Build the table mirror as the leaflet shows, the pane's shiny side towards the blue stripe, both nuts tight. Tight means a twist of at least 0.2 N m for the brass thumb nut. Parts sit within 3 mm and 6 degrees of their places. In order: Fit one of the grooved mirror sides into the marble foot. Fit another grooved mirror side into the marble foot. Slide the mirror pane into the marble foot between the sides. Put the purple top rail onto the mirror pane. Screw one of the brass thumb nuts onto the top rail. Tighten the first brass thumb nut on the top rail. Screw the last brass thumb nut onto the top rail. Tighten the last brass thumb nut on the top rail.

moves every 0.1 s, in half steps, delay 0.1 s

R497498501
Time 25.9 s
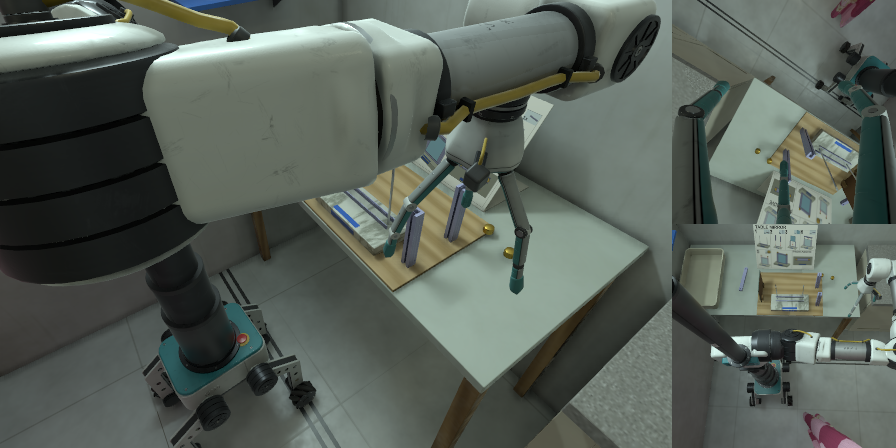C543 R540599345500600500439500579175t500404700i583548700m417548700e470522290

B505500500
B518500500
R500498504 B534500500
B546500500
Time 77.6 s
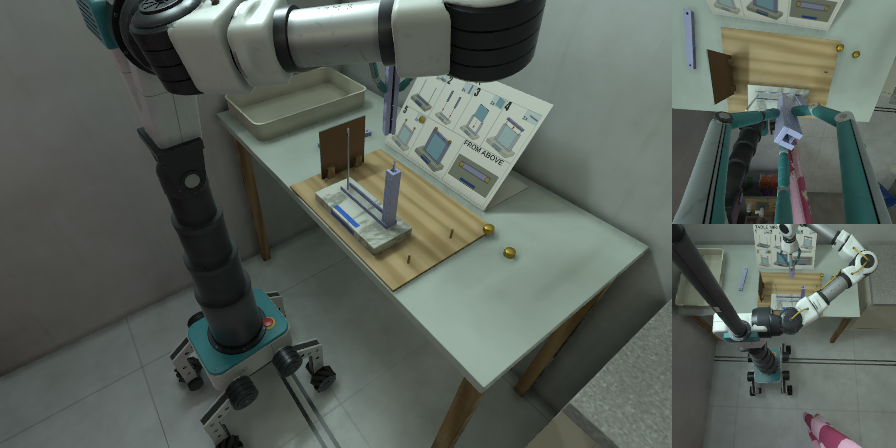C543 R522582447503600497525497403021t500487699i517509699m485508699e538528365

R394490568499444502500
R410508556499452502500
R430522541499462502500
R459526523499476502500
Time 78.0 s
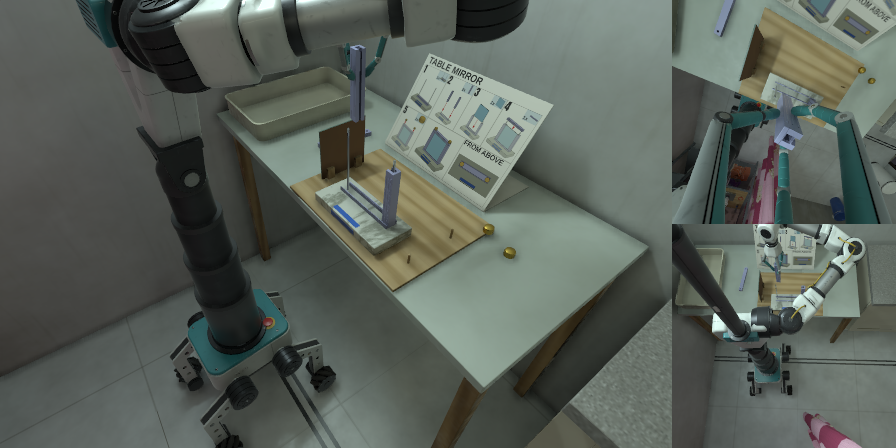C543 R505583458503600497555496416021t500487699i517509699m485509700e540526381

R481522510
hold
R497506498
hold
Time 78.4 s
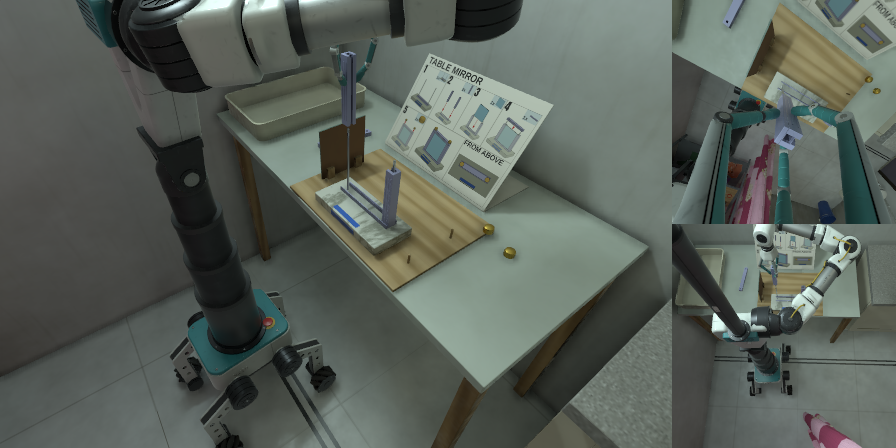C543 R504586458502600497557496418021t500487699i517509699m485509700e541527383

hold
Rt500504499i487497496m513496496
hold
hold
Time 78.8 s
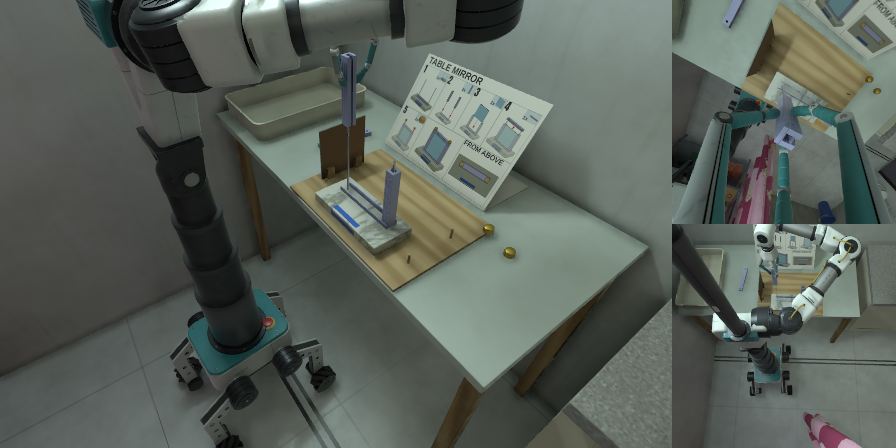C543 R504586458502600497557496418021t500487699i516510699m484509700e541527382

R495504501
R493510500503500499500
R493514500
R496514500
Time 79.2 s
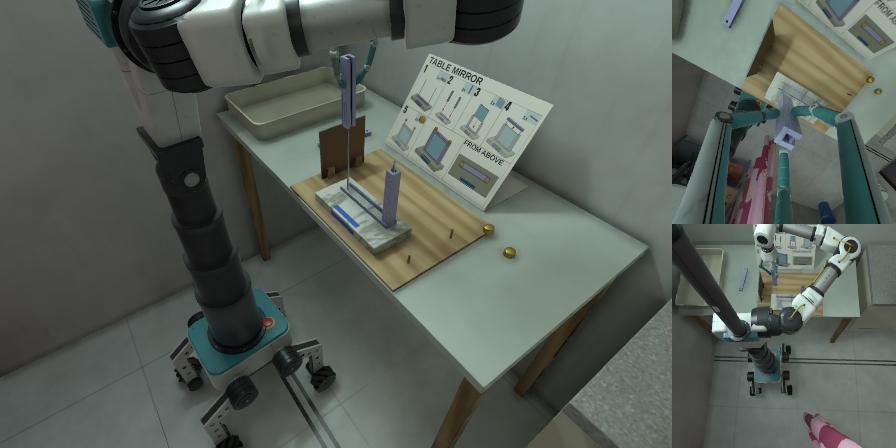C543 R504588458503600498557497418021t500487699i516510699m484509700e541528382

R497516501
R497518501
R496514500
R496506500
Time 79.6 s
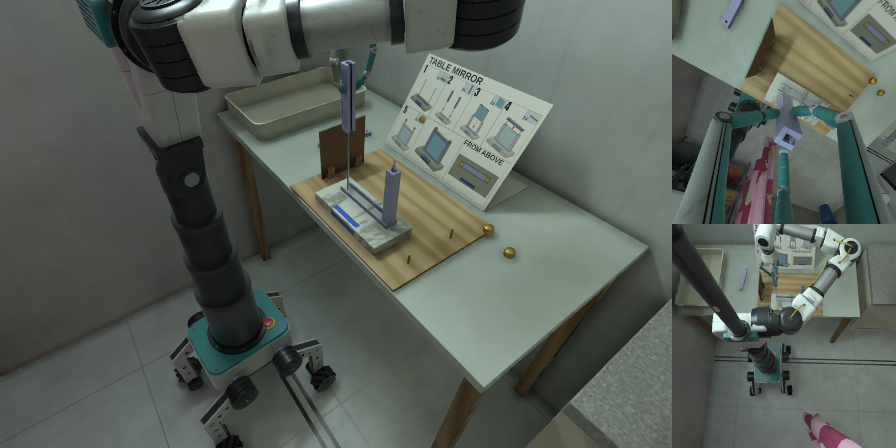C543 R504591458503600498557497418021t500487699i516510699m484509700e541530382

Rt500503499m514497495
hold
hold
R497514501499498502500
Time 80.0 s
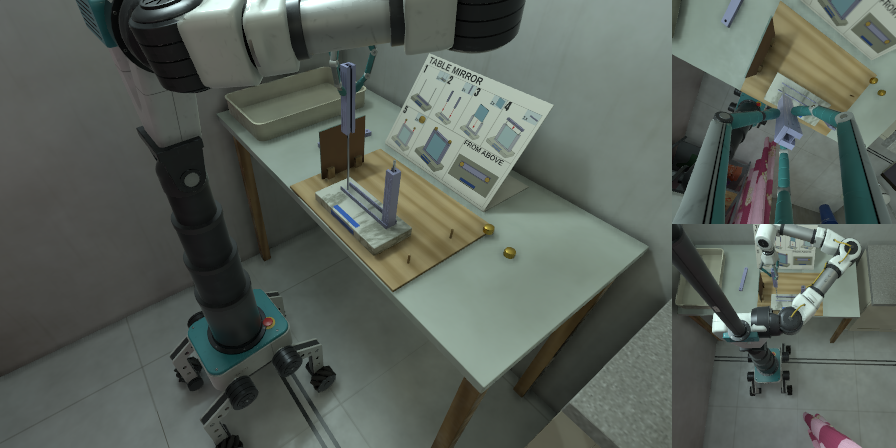C543 R504591458503600498557497418021t500487699i517510699m485509699e541530382

R496534500501496503500
R497566501
R497590501
R496608500e503548488
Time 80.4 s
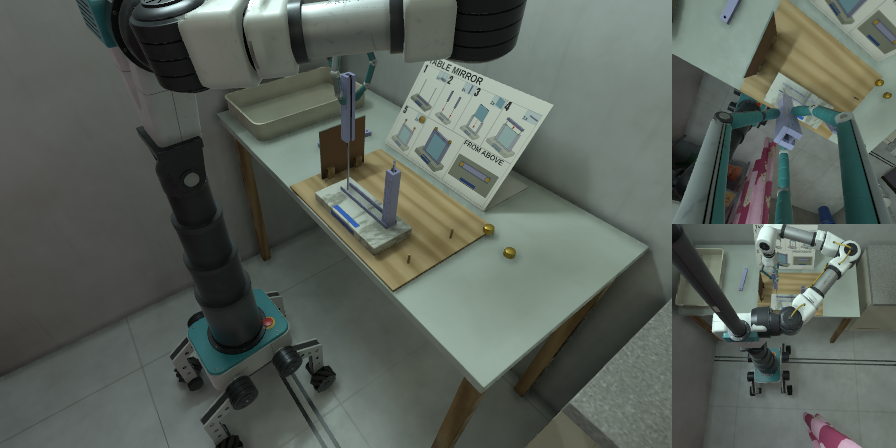C543 R504601458501600498559498419021t500487699i517510699m485509699e541535381

R496616500e503548490
R496616500t500502500
R496612500
R496596500
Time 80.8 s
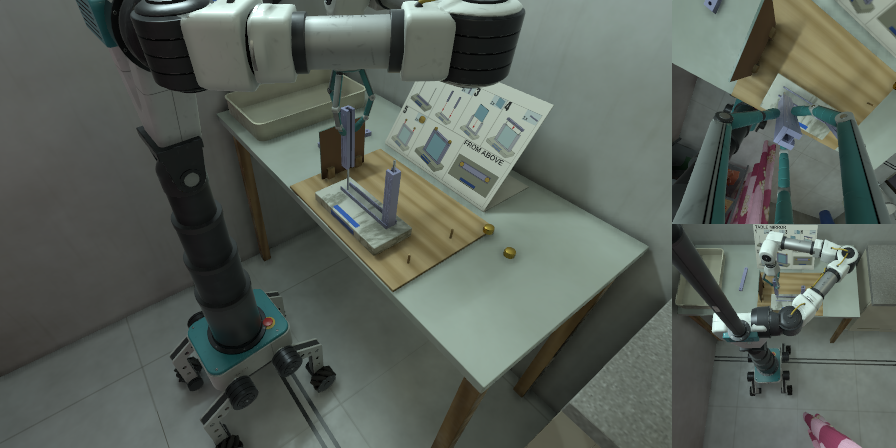C543 R504621458501600498559498419021t500487699i517510699m485509699e542544381

R496576500
R496558500
R496546500m513497496
R497532501
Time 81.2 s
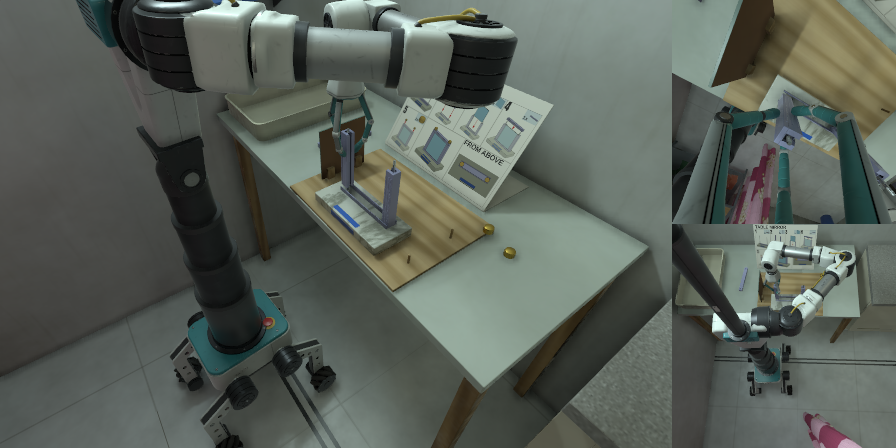C543 R504633458501600498559498419021t500487699i517510699m485509699e541550381

R497516501i490498497m510497497
Rt500501500i497499499m503499499
R496500500t500499500i501500500m499500500
Rt500498500i501501500m499501500
Rt500498500i501501500m499501500
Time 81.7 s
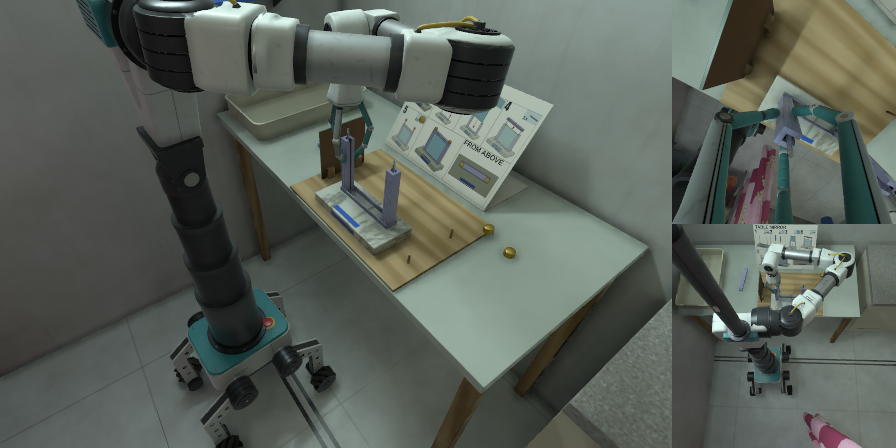C543 R504635458501600499559498419025t500485699i519511699m483510699e541551381

R497498501t500497500i502501500m498501500
Rt500493500i505503500m496503500
Rt500488500i508505500m492505500
Ri505503500m495503500
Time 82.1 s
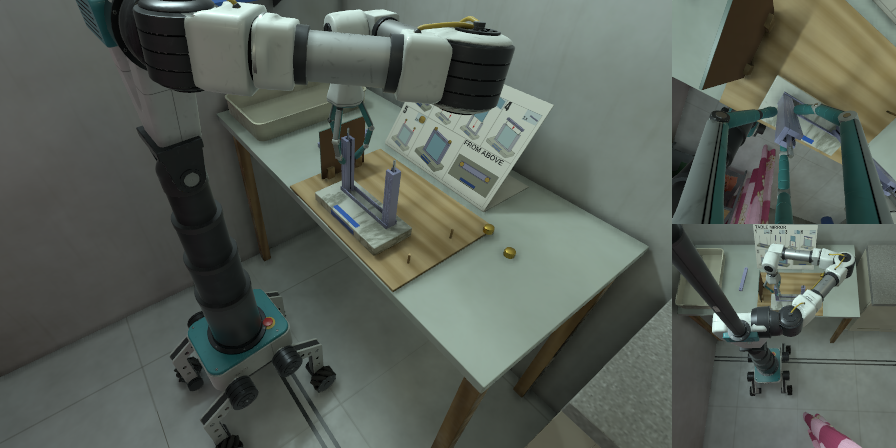C543 R504635458501600499559498419037t500477699i524514700m479513699e541551381

Ri501500500
hold
Ri499499500
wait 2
R497478501t500505500i495498500m504497500
R497452501
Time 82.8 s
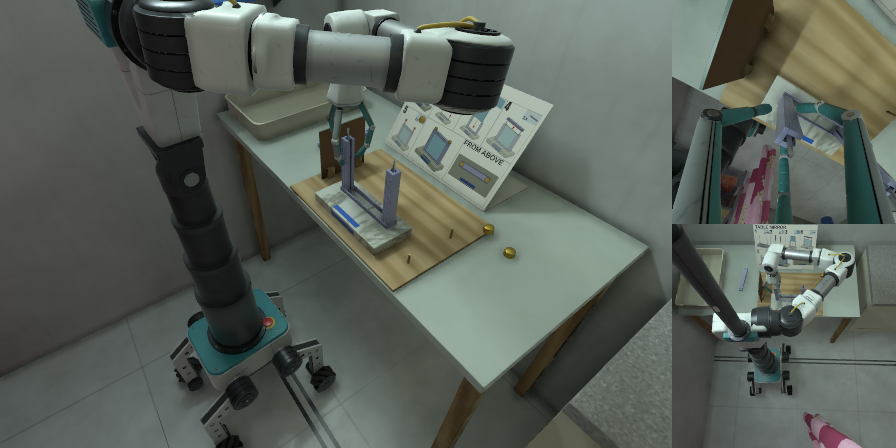C543 R504635458501600499559498419043t500472699i525514700m476514699e541551381

R497418501t500504500i496497500m504497500
R497396501t500504500i496497500m504498500e501446491
R496386502t500503499i495497499m505498499e501444494
R496392511t500501500i498499500m502499500
